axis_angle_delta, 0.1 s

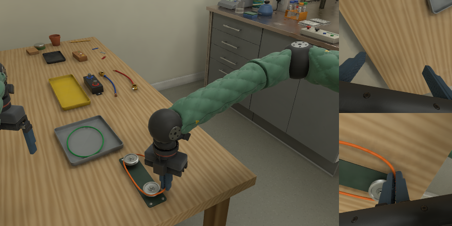R 677 208 32, 0 0 -100, -91 -42 0, 4. L 940 529 168, 0 0 -100, -72 -70 0, 110. Camera 203 571 651, 66 -53 -53, -62 -78 0

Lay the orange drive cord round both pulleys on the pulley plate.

right position: 0.9 -0.4 -0.1; rotation: 0.00 0.01 1.00 9.5; gripper: 0.0
left position: -0.1 0.0 0.0
